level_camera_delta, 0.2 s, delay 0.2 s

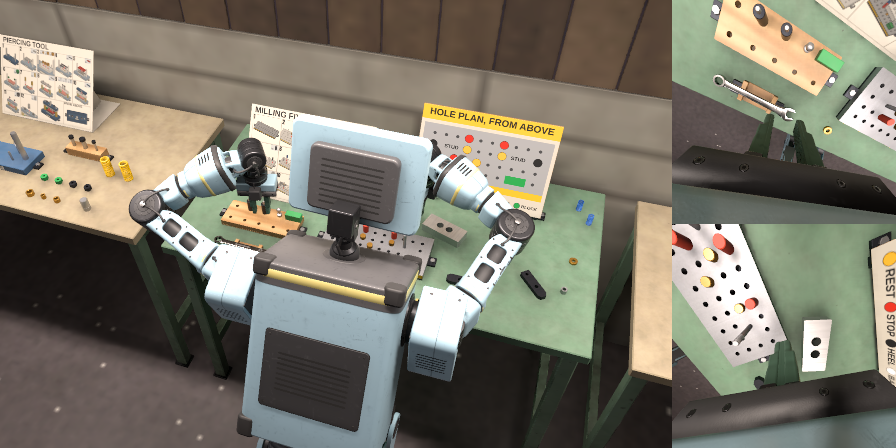R 202 1341 1301, 0 100 0, 46 0 89, 0. L -264 1302 1287, 0 100 0, 100 0 -7, 29. Base. Camera 1468, -3 73 68, 100 4 0

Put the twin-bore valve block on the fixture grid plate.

R539516510500509500562 L500500500500500500500 B500500500
